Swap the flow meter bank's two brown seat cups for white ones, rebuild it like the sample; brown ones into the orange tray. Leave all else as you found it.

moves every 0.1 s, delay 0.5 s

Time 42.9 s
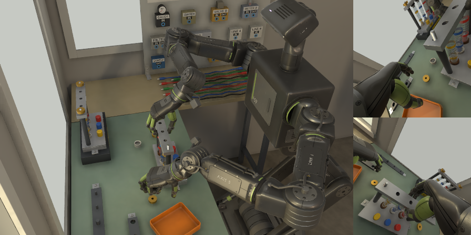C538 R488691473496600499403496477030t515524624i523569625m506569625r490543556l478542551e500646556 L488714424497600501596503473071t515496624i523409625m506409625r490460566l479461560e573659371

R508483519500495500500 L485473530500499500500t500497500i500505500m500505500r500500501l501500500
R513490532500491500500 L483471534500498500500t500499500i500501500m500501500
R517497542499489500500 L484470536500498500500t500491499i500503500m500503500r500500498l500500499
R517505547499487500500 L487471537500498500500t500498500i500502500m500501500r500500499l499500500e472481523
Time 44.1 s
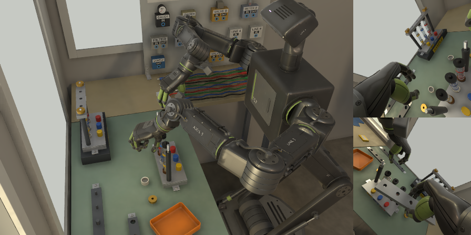C538 R496685502496600498414495449030t515524624i523569625m506569625r490543556l478542551e513651595 L476690456497600501597503478034t515477624i524428625m506428625r490460565l479461559e548645391

R496542525500497500500 L513518528500497500500
R497541523500497500500 L509522518
R498539520 L505523510501499500500
R499533515500499501500 L503519503
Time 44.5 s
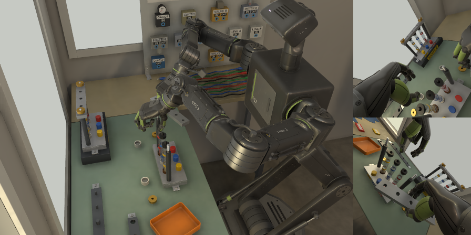C538 R492700515497600497422496437030t515524624i523569625m506569625r490543556l478542551e523659608 L480687472497600500599503484039t515480624i524426625m506426625r490460566l479461560e542641399

R500527510500499501500 L502514500
R501519505 L501507499
R502513501
R502505499
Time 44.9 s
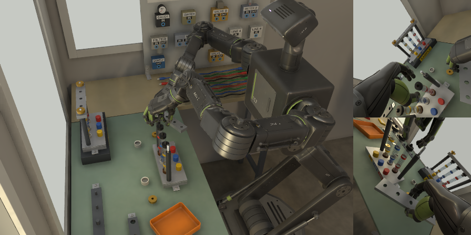C538 R489721527497600497427496432030t515524624i523569625m506569625r490543556l478542551e535666617 L486695485497600500599503488039t515480624i524426625m506426625r490460566l479461560e535643409

hold
hold
hold
hold
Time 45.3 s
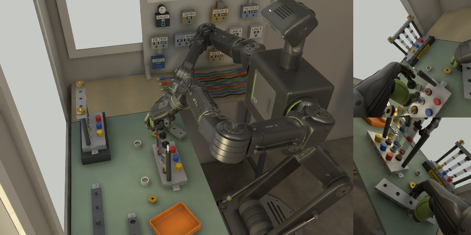C538 R489732531497600497427495431030t515524624i523569625m506569625r490543556l478542551e537668619 L486700486497600501599503489039t515480624i524426625m506426625r490460566l479461560e535645409

hold
L502499499
R501499497 L502499498
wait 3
R501499499500499500500t501518496i499491498m500491497 L501490498
Rt500503500i500498500m500498500 L501483498
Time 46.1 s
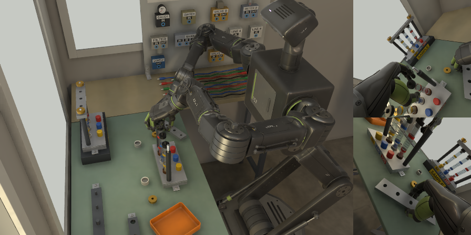C538 R489733531497600497427495431030t515524624i523569625m506569625r490543556l478542551e536669618 L486700486497600501599503489039t515480624i524426625m506426625r490460566l479461560e535646409

Rt500498500i500502500m500502500 L501488498
R501498500t500497500i500504500m500504500 L501500498499500500500
R501493500500501500500t500492499i500508499m500507499r500499501l500499501 L501509498e499501501
R501485499t500491500i500509500m500509500r500499502 L501512499
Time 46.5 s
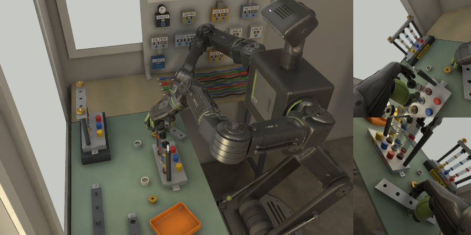C538 R489733530497600497428496431030t515524624i523569625m506569625r490543556l478542551e536669618 L486699485497600501599503489039t515480624i524426625m506426625r490460566l479461560e535645408

R503477494t500494500i500505500m500506500r500498506l501498505 L501507500
R507473488t500498500r500499504l500499504
R510471479i501500500m501500500r500499507l501498504 L502499499
R512473473r500499505l501498503
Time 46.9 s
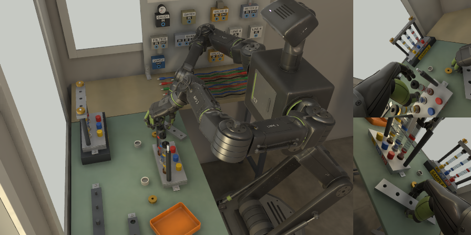C538 R489732530497600497428496431040t515519624i523574625m506574626r490543556l478542551e536669618 L486698485497600500599503489039t515480624i524426625m506426625r490460566l479461560e535644408

R512477473r500499503l501499503e478494483
R511481476r500500502
R510485481
R508489486l500501501
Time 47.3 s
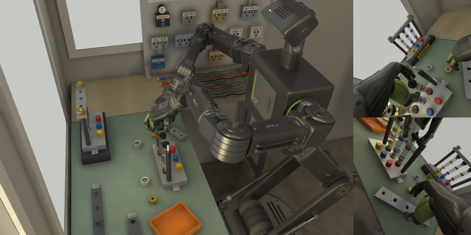C538 R491722526497600497427496431051t514514624i523579625m506580626r490541562l478539556e534667617 L486700485497600500599503489039t515480624i524426625m506426625r490460566l479461560e535645408

R504494492
hold
hold
hold
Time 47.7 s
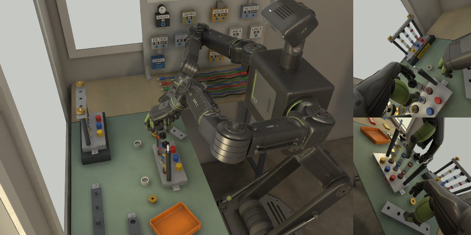C538 R495714515497600497427496431050t514514624i524579625m507580626r490540566l479538559e525665610 L486700485497600500599503489039t515480624i524426625m506426625r490460566l479461560e535645408

L501501500501500501500t500489500i500511500m500511500
L501502501
Lt500489500i500508500m500510500
L501500500t500498500i500504500
Lt500498500
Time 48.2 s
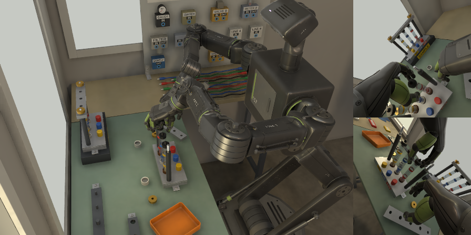C538 R496712514497600497427496431050t514514624i524579625m507580626r490541566l479539559e523664608 L486700485497600500599503489039t515480624i524426625m506426625r490460566l479461560e535645408

Lt500498499i500502499m500502499l500500499
Lt500493498i499503499m500503499r500500497l501500497
Lt500492498i499504499
Lt501492498i499504499m500504498r500500497l501499497
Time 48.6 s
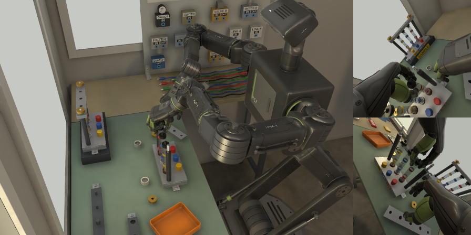C538 R496713514497600497428496431050t514514624i524579625m507580626r490541566l479539559e524665609 L486701485497600500599504489017t515469624i524437625m506437625r490460566l479461560e535646408

Lt501491498i499506499m500506498r500500497l501500497
Lt501490498r500500497l500500498
Lt501490497r500500497l500500498
Lt501489497r500500497l500500498
Li499505498l500499498
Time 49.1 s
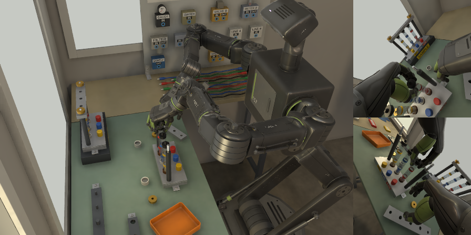C538 R496713514497600497428496431050t514514624i524579625m507580626r490541566l479539559e524665609 L486701485497600500599503489015t515469624i523438625m506438625r490460563l479461557e535646409

L501498499t501489497i499506498m499506498r500499498l500499498
L501492499t501488497
L501485499r499499498l500499499
L501480499t501488496m500506497r499499499
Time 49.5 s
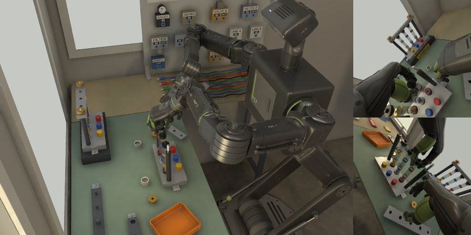C538 R496713514497600497428496431050t514514624i524579625m507580626r490541566l479539559e524665609 L486701485497600500599504489014t515469624i523439626m507439625r490460560l479461554e535646409

L500479499l500499499
L495481498r500498499
L487487496t501487496i499507498
L474497493e497502504
L464508491t501486496e494509506
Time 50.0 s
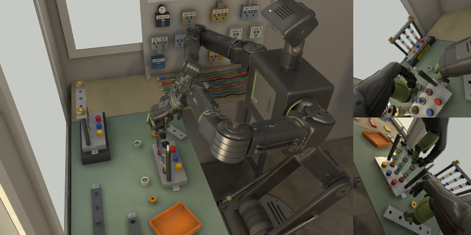C538 R496713514497600497428496431050t514514624i524579625m507580626r490541566l479539559e524665609 L486697485497600500599503489014t515468624i523439625m506439625r490459557l478459552e535643408

L459517490e492514508
L459522490e491518510
L466523491e493518508
L477523494e494517507
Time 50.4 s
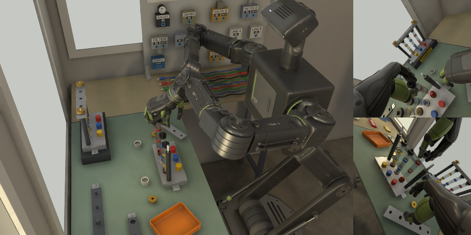C538 R496712514497600497428496431050t514514624i524579625m507580626r490541566l479539559e524664609 L481691484497600500599504489014t515468624i523439625m506439625r490457556l478458551e535642409

L489519496e496513504
L497514498e498508502
L501507499
hold
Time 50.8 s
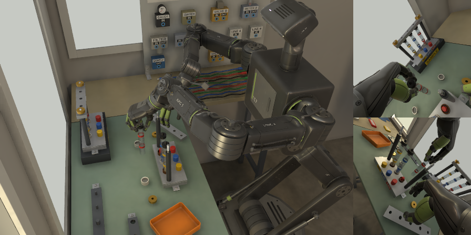C538 R496713514497600497428496431050t514514624i524579625m507580626r490541566l479539559e524664609 L464699481497600500599503489014t515468624i523439626m506439625r490457556l478458551e532649413

hold
hold
hold
Lt500493498i500504499m500504499
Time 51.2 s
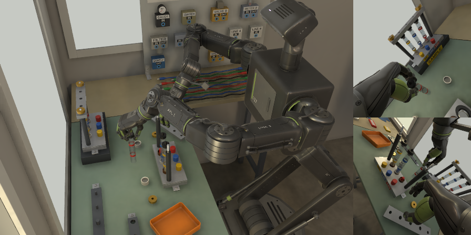C538 R496713514497600497428496431050t514514624i524579625m507580626r490541566l479539559e524664609 L459706479497600501599503489014t515468624i523439626m506439625r490457556l478458551e531652414

Lt501500500i500501500m500501500
Lt500502500i500498500m500498500
Lt500504500i499496500m500496500
Lt500510500i500488500m500488500r500501502l500501501
L501497500t500510500i500489500m500489500r500500504l501503503
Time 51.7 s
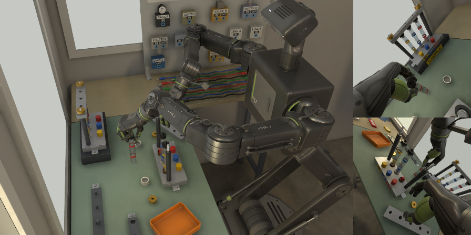C538 R496713514497600497428496431050t514514624i524579625m507580626r490541566l479539559e524664609 L459707479496600501599504489014t515468624i524439626m506439625r490457556l478458551e531652414

L501491500t500506501r500501504l501502505
L501483499t500502500r500503504
L502475499r500502504l500500502
L504471499r500501505l500500502
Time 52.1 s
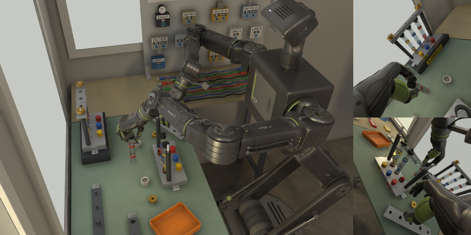C538 R496713514497600497428496431050t514514624i524579625m507580626r490541566l479539559e524664609 L459707479496600501599504489021t515472624i523436626m506436625r490457556l478458551e531652414

L512471498
L523473496l500500502
L534476494500500499500r500500501e513482483
L541480493l501500502
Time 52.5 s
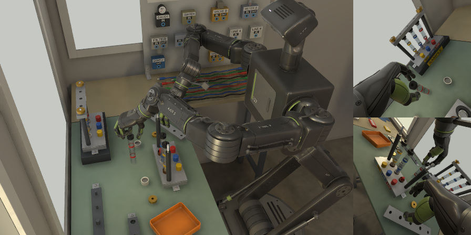C538 R496713514497600497428496431050t514514624i524579625m507580626r490541566l479539559e524664609 L459701480496600501599504489039t515480624i524426626m506426625r490460562l479461556e531649414

L543488492
L540497492
L534508493
L527518494
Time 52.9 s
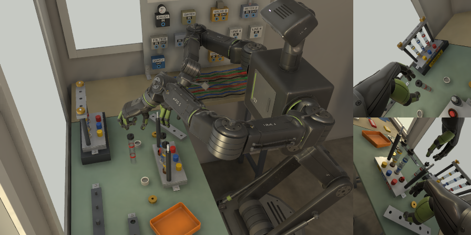C538 R496713514497600497428496431050t514514624i524579625m507580626r490541566l479539559e524664609 L467690478497600501599503489039t515480624i524426626m506426625r490460566l478461558e535643410

L517523495
L509524497e501508495
L504520499
L502514499
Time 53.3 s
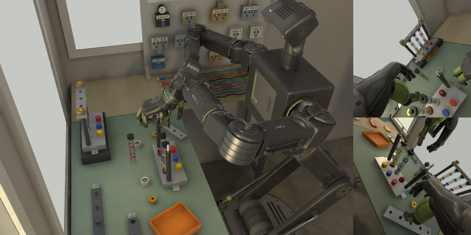C538 R496712513497600497428496431050t514514624i524579625m507580626r490541566l479539559e524664609 L482687475496600501599504489039t515480624i524426626m506426625r490460566l479461559e540640403

L502507499
hold
hold
L501499500
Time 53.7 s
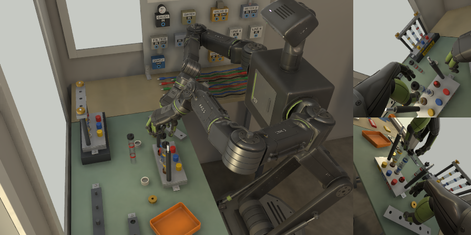C538 R496713513497600497428496431050t514514624i524579625m507580626r490541566l479539559e524664609 L489697474497600500599503489039t515480624i524426626m506426625r490460566l479461559e542644398

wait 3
L501501499t500489500i500513500m500512500
L501504499500501501500
Lt500490500i500507499m500507499
Lt500497500i500503499m500504499
